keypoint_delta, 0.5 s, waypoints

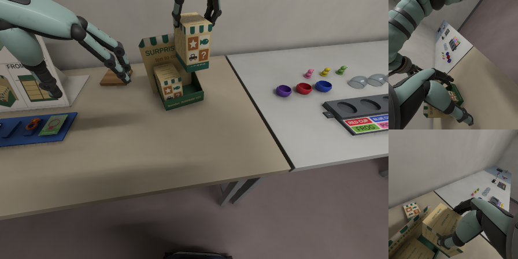R -7 104 379, -28 91 32, 90 13 43, 57, tips 13 5 104, 17 75 105, 3 75 105. L -148 115 173, -4 99 14, -93 1 -38, 80, tips 12 7 104, 17 -86 105, 3 -86 105. Base. Head 3 29. Camera 326, -1 80 61, 100 2 0

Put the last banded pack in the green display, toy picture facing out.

R485520525519505504493499491t500509500i500496500m500495500 L500500500496500498504500502t500500500i500500500m500500500 B500500500
